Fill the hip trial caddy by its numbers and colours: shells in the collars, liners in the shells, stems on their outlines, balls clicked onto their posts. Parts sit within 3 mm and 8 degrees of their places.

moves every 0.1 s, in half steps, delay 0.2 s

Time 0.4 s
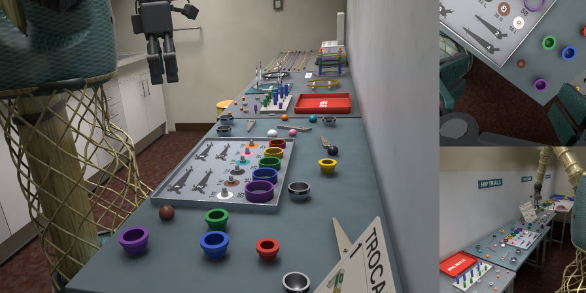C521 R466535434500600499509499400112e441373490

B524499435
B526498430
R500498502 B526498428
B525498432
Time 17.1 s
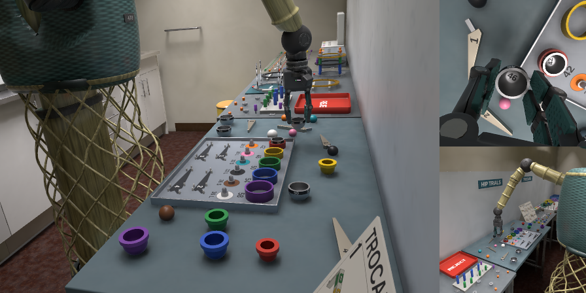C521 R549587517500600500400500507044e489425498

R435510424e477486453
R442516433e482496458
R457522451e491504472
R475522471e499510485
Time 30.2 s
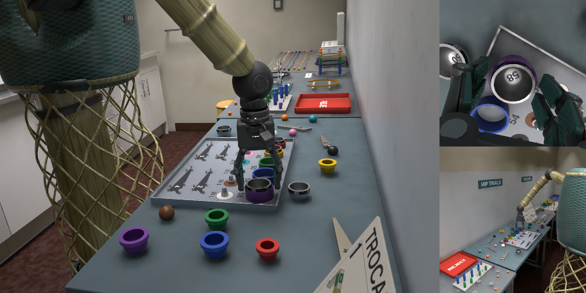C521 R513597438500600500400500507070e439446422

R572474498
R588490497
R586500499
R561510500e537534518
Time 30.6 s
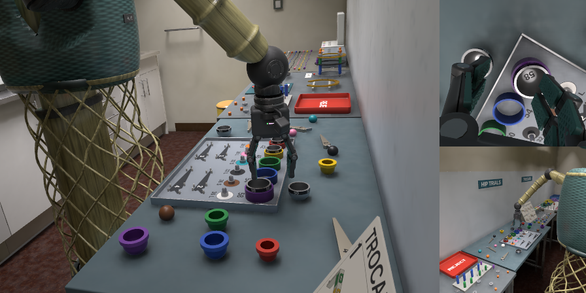C521 R524592437500600500400500507070e441446424

R537512499500500498500
R515510499
hold
hold
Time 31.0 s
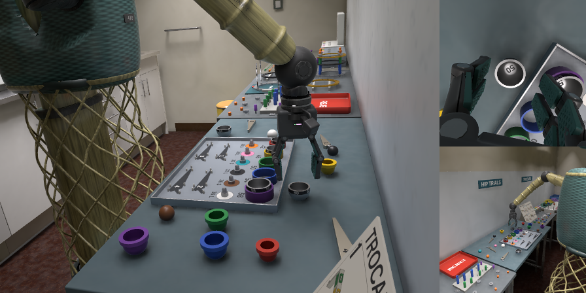C521 R536594437500600500400500507070e449452428

hold
hold
hold
R502516500
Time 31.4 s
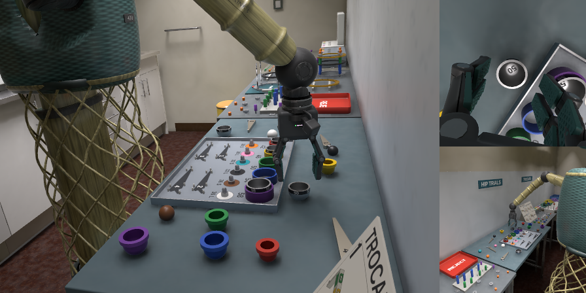C521 R536594437500600500400500507070e450453428

R504532501
R504536503
R502528502
R498514500
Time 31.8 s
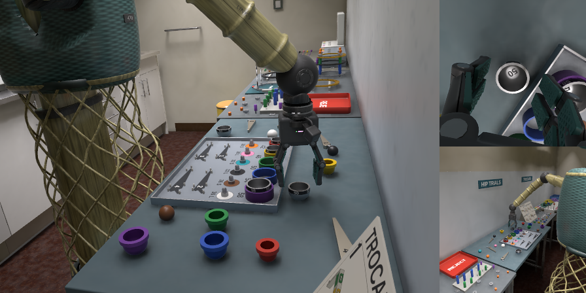C521 R537599437500600500400500507070e451455429

R498502500
hold
hold
R500500502500500500460
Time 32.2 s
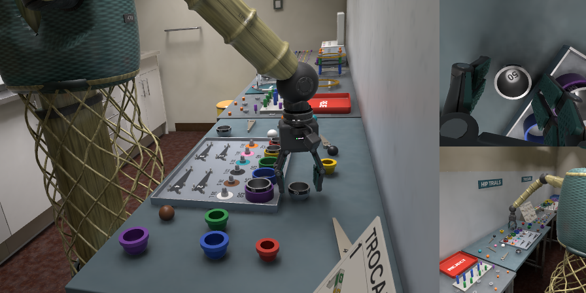C521 R537601437500600500400500507070e453457429

R500500500500500500460
R500500500500500500460
R500498502500500500460
R500498502500500500490
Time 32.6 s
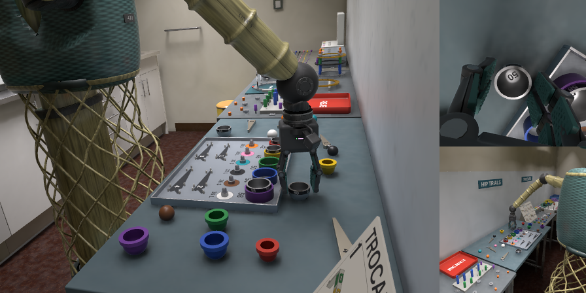C521 R537602437500600500400500507048e453458429

R500498500500500500490
R500496500500500500490
R500478502e491490494
R499458506e483474493
R493440525e488454500
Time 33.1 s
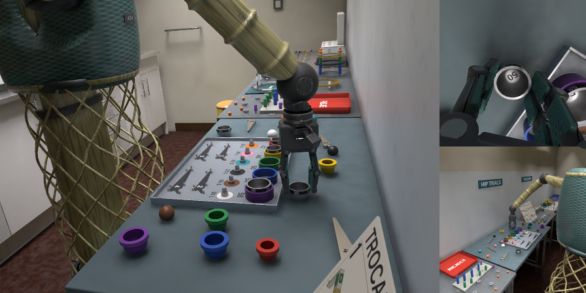C521 R537601437500600500400500507047e452457429

R484438552e491442506
R477454575e501446515
R472478590e514458523
R471492596e521464529
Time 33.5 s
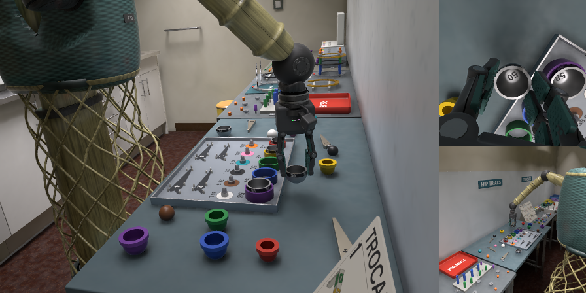C521 R535590442501600500400501507047e450448429

R468500598e526470532
R470504592e528478532
R473510584e532484535
R482516562e527492528
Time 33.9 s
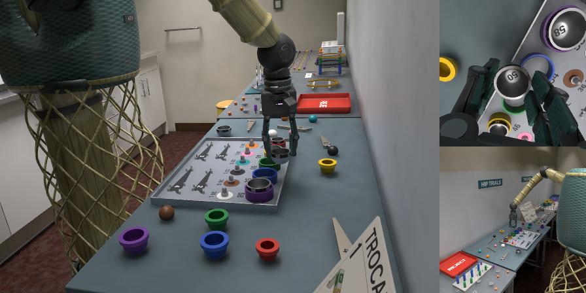C521 R528588464500600500400500507047e455438437

R488518538e521504518
R495512517e511506508
Re502504500
R500498500
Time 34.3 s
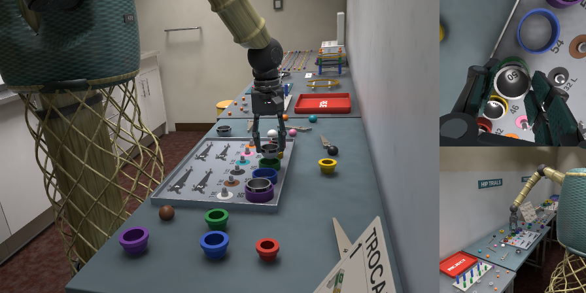C521 R524591476500600500400500507047e460438441

hold
R500502502
R500518502
R500534502
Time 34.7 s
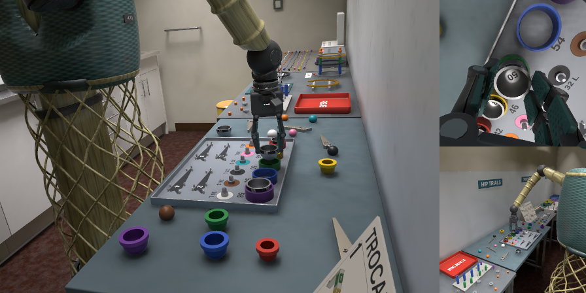C521 R524592476500600500400500507047e460438441

R500536500e515526505
R500528500e510522502
R500516502e506512501
Re504504503
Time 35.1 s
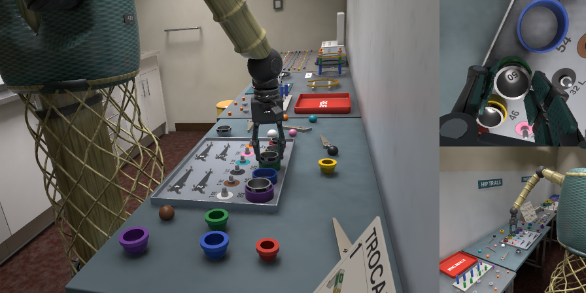C521 R524598476500600500400500507047e463443442

hold
hold
R500502502500500500527
hold
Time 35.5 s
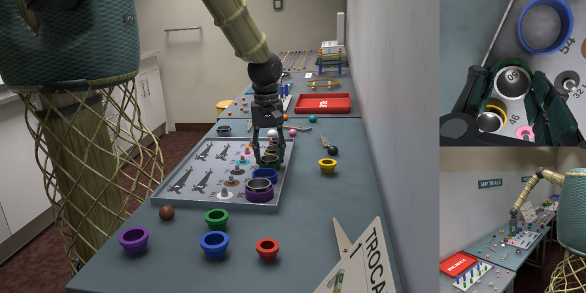C521 R524599476500600500400500507047e463443442

hold
hold
R500494500
R498476502
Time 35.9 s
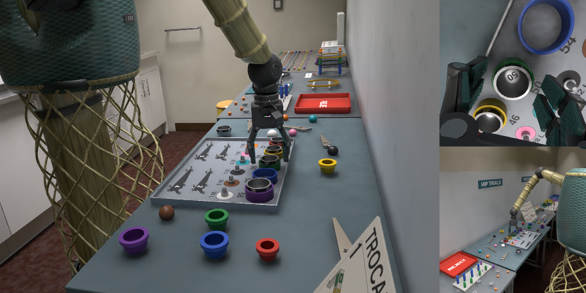C521 R524600476500600500400500507074e463443443

R496458511e486468497
R483462546500498500500e501466515
R469476584500494500500e523466539
R461492604500488500500e538468556
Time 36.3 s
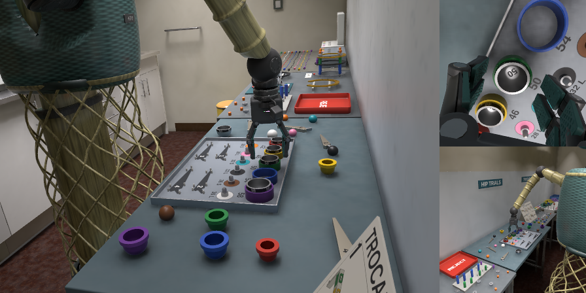C521 R524595477500600500400500507074e462440442

R463496605498482500500e541474561
R461500604500478502500
R459500604500478502500
R461500602500478500500e541486569
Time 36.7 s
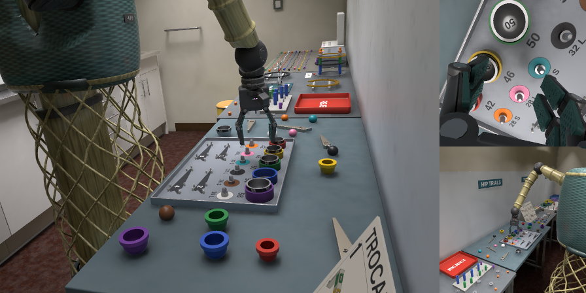C521 R517592497501600500400501499074e469433453

R461500604500478500500e538492565
R461500604502478500500e537496569
R461500604502476500500e537498572
R461500604500476500500e535502570
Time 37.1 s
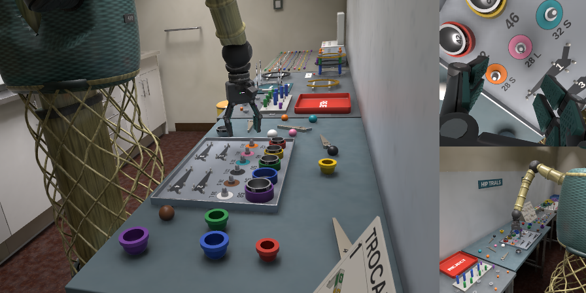C521 R507592523500600499402500480074e480429473

R461500604500478500500
R462504601502480502500
R463508593502482502500
R472510572500488500500
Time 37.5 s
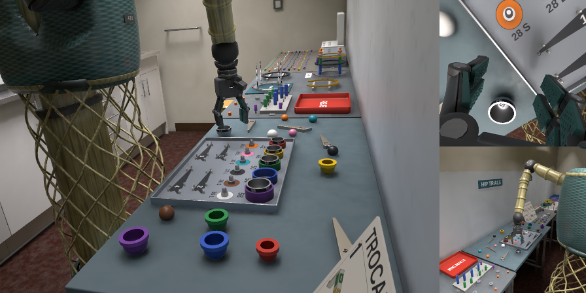C521 R499592545500600499407500464074e488430489

R480512547
R491508523502498500500
R498502508
hold
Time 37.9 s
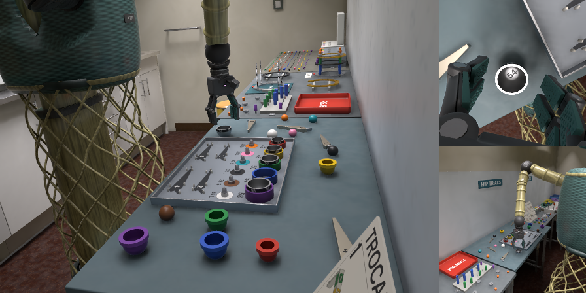C521 R493594559500600499410500457074e492433498

hold
R498516500
R498530498
R498534498
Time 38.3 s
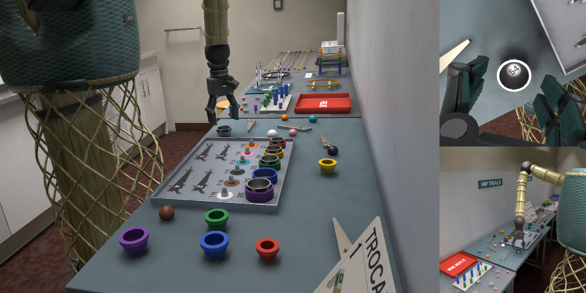C521 R493595559500600500410500456074e492434498

R500526500
R498514502
hold
hold
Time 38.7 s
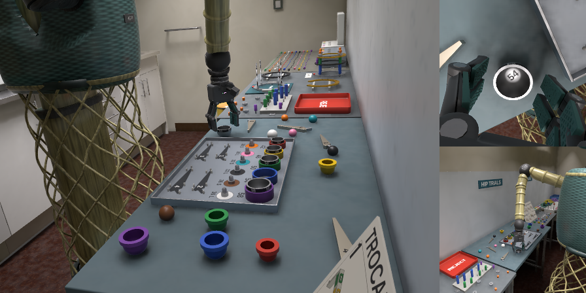C521 R493601559500600500410500456074e494439498

hold
R502500500500500500460
R500500500500500500460
R500498500500500500460
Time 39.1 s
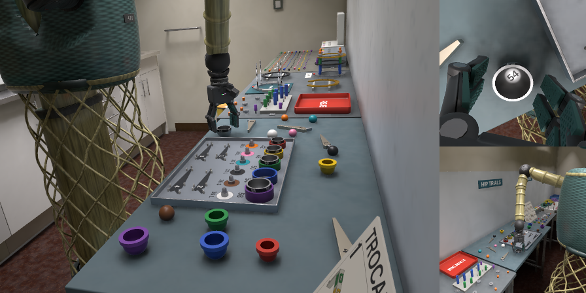C521 R493601559500600500410500456074e494439499

R500498500500500500460
R500500500500500500490
R500500502500500500490
R500488500500500500490
R500464498e488470489
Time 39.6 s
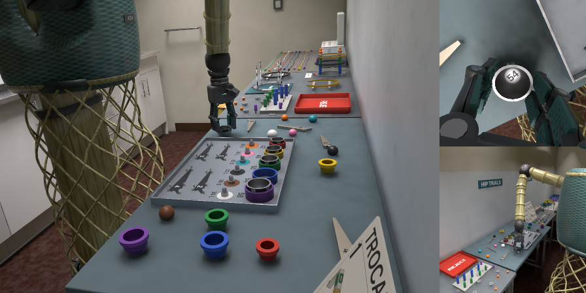C521 R493601559500600500410500456050e494439498

R504444480
R511434453500502500500
R519442426500506500500
R522464409500510500500e456460426
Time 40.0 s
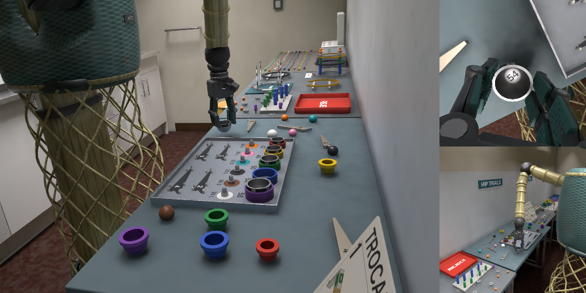C521 R493595557500600500410500456050e491433496

R526484397500514500500e459480420
R529494394498516500500e460490423
R527498395498518500500
R526500397500518500500
